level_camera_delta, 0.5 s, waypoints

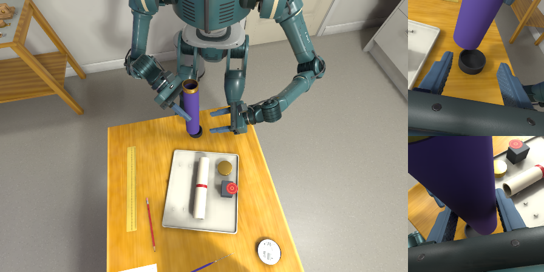R -56 619 408, 69 56 -46, -47 -13 -87, 48. L 20 692 409, -92 40 4, 4 -1 100, 60. Base. Camera 778, -2 89 45, 100 2 0

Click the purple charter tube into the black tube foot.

R502527509515508482491 B500500500
